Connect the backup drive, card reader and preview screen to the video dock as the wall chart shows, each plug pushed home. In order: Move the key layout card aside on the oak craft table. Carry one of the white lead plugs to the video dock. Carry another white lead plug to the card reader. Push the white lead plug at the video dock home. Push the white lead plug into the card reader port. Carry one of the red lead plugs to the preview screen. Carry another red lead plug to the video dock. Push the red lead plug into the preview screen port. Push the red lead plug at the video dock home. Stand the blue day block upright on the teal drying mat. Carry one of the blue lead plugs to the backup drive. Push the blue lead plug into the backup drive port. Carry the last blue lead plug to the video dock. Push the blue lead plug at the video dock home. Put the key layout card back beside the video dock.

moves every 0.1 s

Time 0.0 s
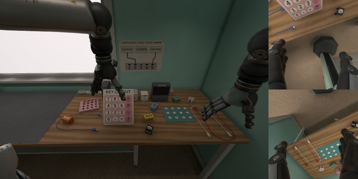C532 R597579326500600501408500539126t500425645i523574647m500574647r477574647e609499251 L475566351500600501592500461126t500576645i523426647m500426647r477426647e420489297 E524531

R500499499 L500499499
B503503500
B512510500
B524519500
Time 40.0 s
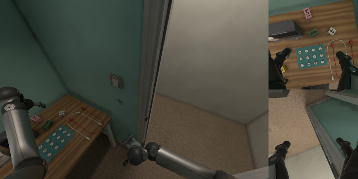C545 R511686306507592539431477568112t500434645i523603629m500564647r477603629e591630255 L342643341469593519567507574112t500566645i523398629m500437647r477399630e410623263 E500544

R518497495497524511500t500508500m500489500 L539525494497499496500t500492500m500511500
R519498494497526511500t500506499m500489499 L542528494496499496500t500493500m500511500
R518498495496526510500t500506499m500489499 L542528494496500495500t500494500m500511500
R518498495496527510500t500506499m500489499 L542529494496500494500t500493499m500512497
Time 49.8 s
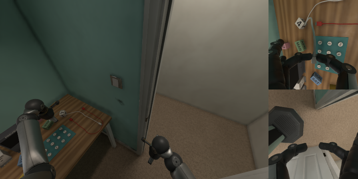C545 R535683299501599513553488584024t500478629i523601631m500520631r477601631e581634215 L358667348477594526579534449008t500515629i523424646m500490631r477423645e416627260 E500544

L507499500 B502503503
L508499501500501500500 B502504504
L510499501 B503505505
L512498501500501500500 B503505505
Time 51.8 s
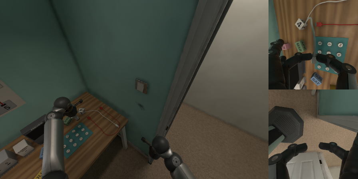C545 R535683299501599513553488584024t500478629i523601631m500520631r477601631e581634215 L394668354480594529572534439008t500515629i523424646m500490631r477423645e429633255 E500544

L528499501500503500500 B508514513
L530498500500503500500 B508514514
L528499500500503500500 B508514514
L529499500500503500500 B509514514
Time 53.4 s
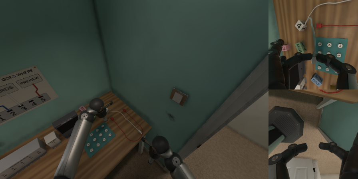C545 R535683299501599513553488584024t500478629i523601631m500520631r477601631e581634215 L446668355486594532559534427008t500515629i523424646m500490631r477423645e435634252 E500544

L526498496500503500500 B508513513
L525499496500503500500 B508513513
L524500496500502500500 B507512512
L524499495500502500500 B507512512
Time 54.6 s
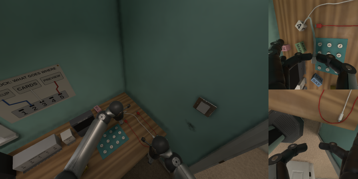C545 R535683299501599513553488584024t500478629i523601631m500520631r477601631e581634215 L474668351489594533552534421008t500515629i523424646m500490631r477423645e439634256 E500544

L514499495 B504508507
L512499495500501500500 B504506507
L510499497500502500500 B504505506
L510499497 B503505505
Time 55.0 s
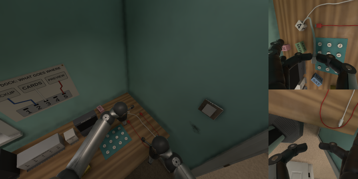C545 R535683299501599513553488584024t500478629i523601631m500520631r477601631e581634215 L480667350490594534550534420008t500515629i523424646m500490631r477423645e440633257 E500544

L509500497 B503505504
L507499497 B502504503
L505499498500501500500 B502503503
L504499498
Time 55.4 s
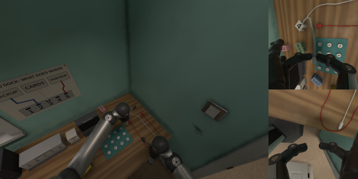C545 R535683299501599513553488584024t500478629i523601631m500520631r477601631e581634215 L483667349490594534549534420008t500515629i523424646m500490631r477423645e441633258 E500544

L503499498 B501501501
hold
L501499499
hold
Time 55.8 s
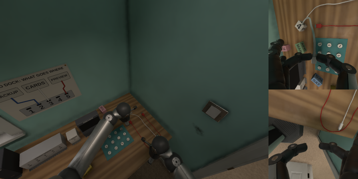C545 R535683299501599513553488584024t500478629i523601631m500520631r477601631e581634215 L484668349490594534548534419008t500515629i523424646m500490631r477423645e441633258 E500544

hold
R503499505
R506500512500501499500
R511502522498503498500
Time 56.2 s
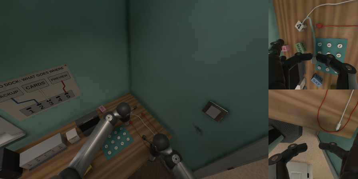C545 R537684303502599513554488583024t500478629i523601631m500520631r477601631e580635216 L484668349490594534548534419008t500515629i523424646m500490631r477423645e441633258 E500544

R516503531497504497500
R520506539495506495500
R523510542492507492500
R523517541491507490500
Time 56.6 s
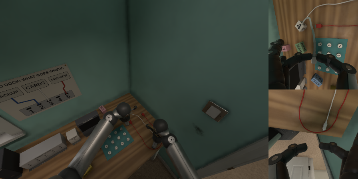C545 R546688321512599502560491579024t500478629i523601631m500520631r477601631e573637232 L484668349490594534548534419008t500515629i523424646m500490631r477423645e441633258 E500544

R521523536491507490500
R517526526492506492500
R513526517494504494500
R508521509497502496500
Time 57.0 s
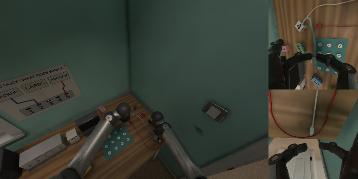C545 R553699330523597489565493575024t500478629i523601631m500520631r477601631e572635251 L484668348490594534548534419008t500515629i523424646m500490631r477423645e441633257 E500544

R504515504499500498500
R501507500
R500502499500500500500
hold
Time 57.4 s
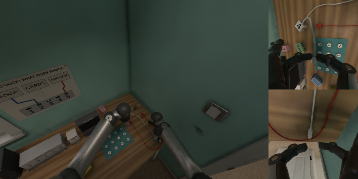C545 R554702331524596488565493575024t500478629i523601631m500520631r477601631e572634254 L484668348490594534548534419008t500515629i523424646m500490631r477423645e441633258 E500544

hold
hold
hold
R499499499
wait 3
R499503499
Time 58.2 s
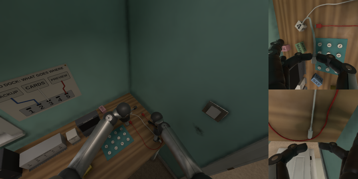C545 R554703331524596488565493575024t500478629i523601631m500520631r477601631e572634254 L484668348490594534548534419008t500515629i523424646m500490631r477423645e441633258 E500544

R499508498
R500514497
R500519497
R500520498
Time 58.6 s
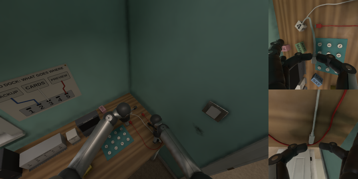C545 R553710331524596488565493575024t500478629i523601631m500520631r477601631e571634255 L484668348490594534548534419008t500515629i523424646m500490631r477423645e441633258 E500544

R500517499
R500513499
R500509498
R500506498
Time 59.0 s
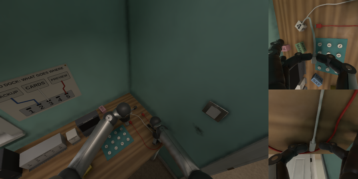C545 R553715331524596488565493575024t500478628i523601631m500520631r477601631e571634256 L484667348491594534548534419008t500515629i523424646m500490631r477423645e441633258 E500544

R500505499t500500501 Li500499499m500513492
hold
Rt500499503
hold
Rt500499504
Rt500499503i500502498m500498500r500502498
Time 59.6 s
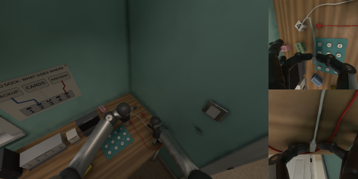C545 R553715331524596488565494576023t500479627i523601631m500520630r477601631e570634257 L484668349490594534548534419008t500516629i523423645m500490631r477423645e441633258 E500544

R501502499t500503502m500495500
R501500499
Ri500502498m500495500r500502498
Rt500503501m500495500
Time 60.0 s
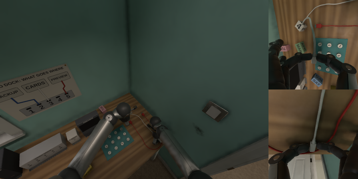C545 R553715331524596488565493575015t500482628i523601631m500515630r477601631e571634256 L484668349490594534548534419008t500516629i523423645m500490631r477423645e441633258 E500544

Rt500503501m500495500
Rt500503501m500495500
Rt500503501m500495500
Rt500499500i500502498m500498499r500502498
Rt500501499i500499501m500495497r500499501
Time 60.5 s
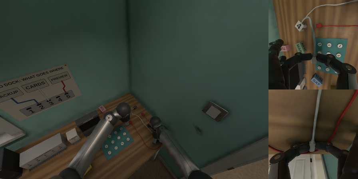C545 R553715331524596488565493575010t500484629i523600631m500511631r477600631e571634256 L484667349491594534548534419008t500516629i523423645m500490631r477423645e441633258 E500544

Ri500496503r500496503
R501501499500500500500t500505498i500495504m500492496r500495504
R501499499t500510496m500486492 L499498499500501501500
R501498498t500515492i500494505m500479485r500494504 L498496500501503501500
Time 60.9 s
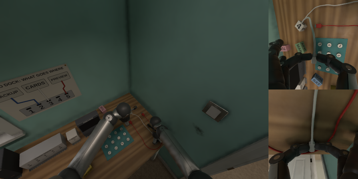C545 R553715331524596488565493575008t500484628i523597634m500510630r477596635e571634256 L484667348490594534548534419008t500516629i523423645m500490631r477423645e441633258 E500544

R501494498i500494505r500493505 L498494500501505501500
R500489498t500510494i500494505m500483489r500493504 L496494500501506502500
R499484499501500500500t500509495i500494504m500485491r500493504 L495492501501508504500
R499478499t500506497m500489494r500493504 L494489501502510505500
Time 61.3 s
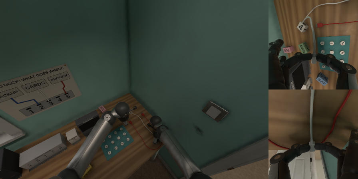C545 R553710330524596489565493575008t500485628i523590639m500510630r477588640e572634254 L483665349490593536538537415008t500516629i523423645m500490631r477423645e440633258 E500544

R498470498503500501500r500493504 L493487502502512505500
R497463496505499503500i500497502r500493504 L492486502502513506500
R495457495507498503500t500507496i500496502m500488493r500495502 L492485502502514506500
R494451494509498504500t500509495i500497502m500485491 L491484503502515507500
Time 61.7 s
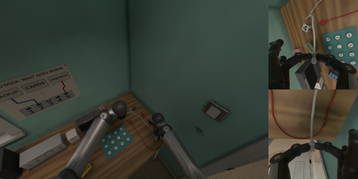C545 R552695330520598497565489576008t500484628i523587641m500510630r477580644e574636247 L479659351490591541517542411008t500516629i523423645m500490631r477423645e440633257 E500544

R493449494510498504500t500510494m500483489r500498501 L492484503502514508500
R493448494511497504500t500512493i500498501m500481487e502502483 L492484503502514508500t500493497
R493450495511496504500t500513492i500499500m500479486 L491484503503514508500
R494456496510494503500t500515490m500477483r500499500 L492485502503514507500
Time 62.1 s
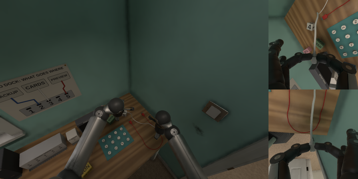C545 R549675328514598512563482576007t500485628i523584643m500510630r477579645e576637239 L476653352489589545495545411008t500516629i523423645m500490631r477423645e440633258 E500544

R495463499509489501500i500499500 L491485503502514508500
R495471502508485499500t500516490i500497501m500476483 L492484503502514509500
R496481505506480497500t500515491i500496502m500478485 L491484503502514509500t500492496m500514491
R497489507505476495500t500512493i500495502m500481488r500499500 L491484503502514508500m500513491
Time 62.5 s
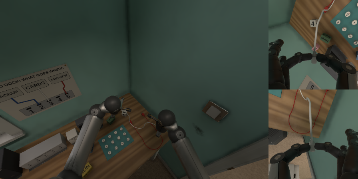C545 R547660329510596527547472583007t500485628i523582643m500510630r477578645e577637236 L472646354489586550471545416008t500516629i523423645m500490631r477423645e442633258 E500544

R497492508506474493500t500514492i500496502m500479486 L491485503502513509500m500514491
R498493508506475492500t500515491m500477484 L492484502502513509500m500513491
R498493508506474491500t500516490m500476482r500501500 L492484502502513509500t500493496m500513492
R497492508506475491500 L492484502502513510500
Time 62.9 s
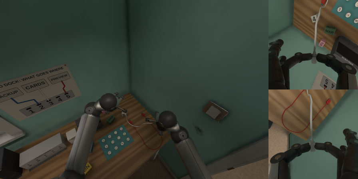C545 R546657333507592538509461592007t500485628i523578645m500510631r477576645e579636236 L469639356489583554448542426008t500516629i523423645m500490631r477423645e444633258 E500544

R497490509506475490500 L491484503503513510500e506499504
R497486512506475489500 L491484503503513510500e508499504
R497480515505475488500 L491484503502513510500t500492496m500514491e507498504
R496475517505477488500 L491485503502512510500t500490495m500516489e506498504
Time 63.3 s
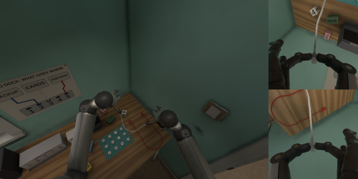C545 R544650339505587549462456581007t500485628i523578645m500510631r477578645e579636238 L464632358488579560426533442008t500516629i523423645m500490631r477423645e447633259 E500544

R495471520505477487500 L491485503502512510500t500491495m500515490e505498504
R496466523505476486500 L491484502502512510500t500492496m500514491
R496465523505477485500 L493486502502510509500t500490495m500516489
R496465522505478485500 L494489501502508508500t500491495i500501501m500515490r500501500
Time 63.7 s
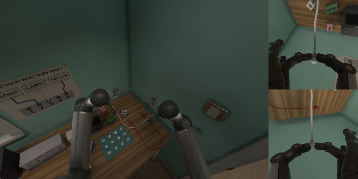C545 R543638348503583556432460562007t500485628i523578645m500510631r477578645e571636248 L461626359489576563414524455007t500516629i523423645m500490631r477423645e450632261 E500544

R497468520505480486500 L495490501501507507500t500493496m500513492
R497475516504484488500 L496492500501506505500
R498482511503489492500 L497494499501504503500i500499500r500499500
R499487506502493495500t500514491m500477484 L498496499500502502500i500499500
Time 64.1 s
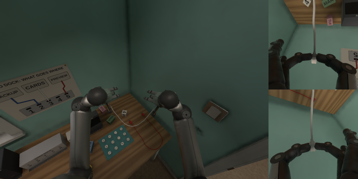C545 R541625357502578563411473536007t500485628i523578645m500510631r477578645e565634256 L459623360488574566408516465008t500516629i523423646m500490631r477423645e452632261 E500544

R499493502501497497500t500511493i500498501m500482489r500498501 L500497499500501501500
Rt500507496i500497501m500488493r500497501
Ri500499500r500498501 L500499499
R500499499r500500499
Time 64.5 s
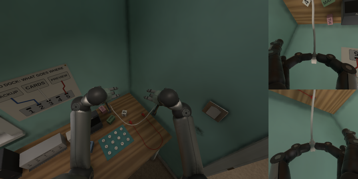C545 R541624358502577563409476533007t500485629i523575646m500510631r477576646e565634258 L459622360488574566407515466008t500516629i523422646m500490631r477422646e452632261 E500544

Ri500502499r500501499
hold
hold
hold
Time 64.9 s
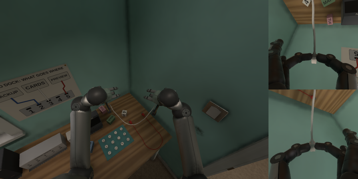C545 R541624358502577563409475533007t500485629i523577645m500510631r477576645e565634258 L459622360488574566407515466008t500516629i523422646m500490631r477422646e452632262 E500544

hold
hold
B500502503
B498506512
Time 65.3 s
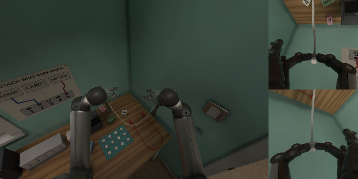C545 R540624358502577563409475533007t500485629i523577645m500510631r477576645e564634258 L459622360488574566407515466008t500516629i523422646m500490631r477422646e452632262 E500544

B495512524
B493518537
B491524548
B488529558
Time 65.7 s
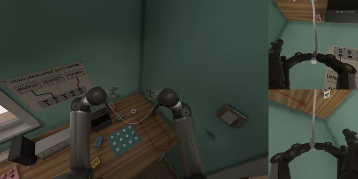C545 R540624358502577563409475533007t500485629i523577645m500510631r477576645e563634257 L458622360488574566407515466008t500516629i523422646m500490631r477422646e451632261 E500544

B486533566
B486534570
B485535573
B484536573
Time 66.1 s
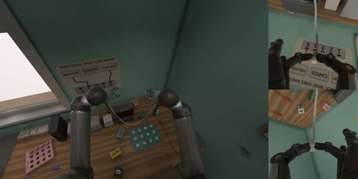C545 R541624358502577563409476533007t500485629i523577645m500510631r477576645e565634257 L459622360488574566407516466008t500516629i523422646m500490631r477422646e453632261 E500544

B485536573
B486534570
B487530562
B489526554
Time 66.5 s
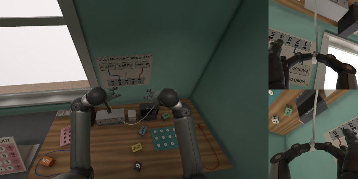C545 R541624358503577563409476533007t500485629i523577645m500510631r477576645e566634257 L459622360489574566407516466008t500516629i523422646m500490631r477422646e453632261 E500544

B492521543
L504499499500500501500 B494516532
B496510520
hold
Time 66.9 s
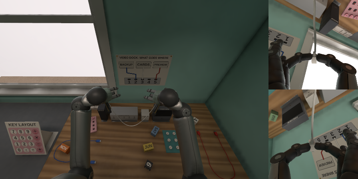C545 R541624358503577563409476533007t500485629i523577645m500510631r477576645e566634258 L460622360488574566407515466008t500516629i523422646m500490631r477422646e453632262 E500544

hold
B500500500
hold
hold
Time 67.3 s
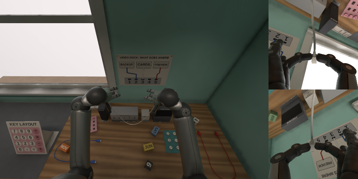C545 R540624358502577563409475533007t500485629i523577645m500510631r477576645e564634258 L459622360488574566407515466008t500516629i523422646m500490631r477422646e451632261 E500544

hold
hold
hold
R501500499 L501500499
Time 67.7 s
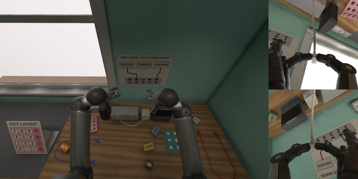C545 R541624358502577563409475533007t500485629i523577645m500510631r477576645e565634258 L459622360488574566407515466008t500516629i523422646m500490631r477422646e452632262 E500544

R501504499e501504502 L500504499e499504501
R500511499e500512502 L500511499e500512501
R499519499e501519501 L500519499e498519501
R499524499e504521500 L500524499e494521500
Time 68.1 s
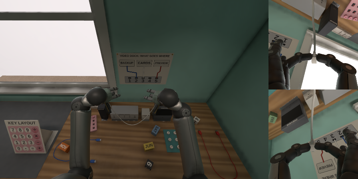C545 R541624358502577563409476533007t500485629i523577645m500510631r477576645e565635258 L459623360488574566407515466008t500516629i523422646m500490631r477422646e451633262 E500544

R500524499e504521500 L499524499e493521500
R500522499e502520500 L499522499e495521500
R500519499e500520501 L500519498e499520501
R500518498e499520502 L501518498e501520501
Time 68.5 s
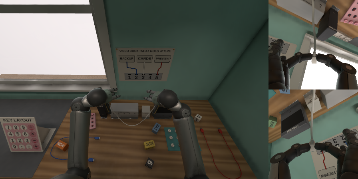C545 R541626358502577563409475533007t500485629i523577645m500510631r477576645e566634257 L459624360488574566407515466008t500516629i523422646m500490631r477422646e449632261 E500544

R500514498e495520503 L500514499e507519503
R501507499e494513504 L500506499e508512503
L500501499
hold
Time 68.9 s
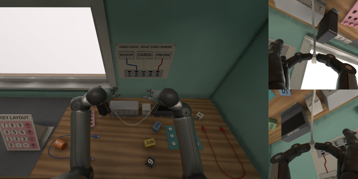C545 R541624358502577563409475533007t500485629i523577645m500510631r477576645e564634258 L459622360488574566407515466008t500516629i523422646m500490631r477422646e452632261 E500544

hold
hold
Li500495497m500512492r500495497
Li500486492r500486492
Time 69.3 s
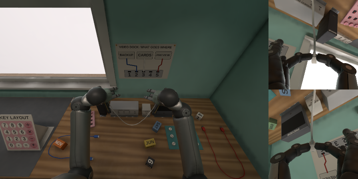C545 R541624358502577563409475533007t500485629i523577645m500510631r477576645e565634258 L459622360488574566407515466008t500516629i523422645m500490631r477422645e452632262 E500544

Li500485491r500485491
Li500485491r500485491
Li500486490r500486490
Li500489491r500488491
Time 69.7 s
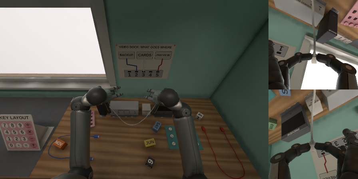C545 R541624358502577563409475533007t500485629i523577645m500510631r477576645e565634258 L459622360488574566407515466008t500516629i523403634m500490631r477404635e452632262 E500544

hold
Li500496496
Li500495495r500498498
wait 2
R499500498 L502504499498502501500
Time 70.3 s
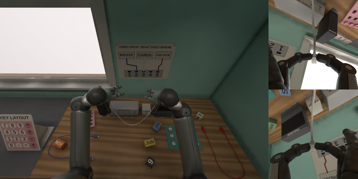C545 R541624358502577563409475533007t500485629i523577645m500510631r477576645e565634258 L459622360488574566407515467008t500516629i523398630m500490631r477397629e452632262 E500544

R499502497499500500500 L506512499496503502500
R500504496 L510521500493506503500
R499506495499500501500 L513530500489509504500
R499508494498500501500 L517539501486511505500
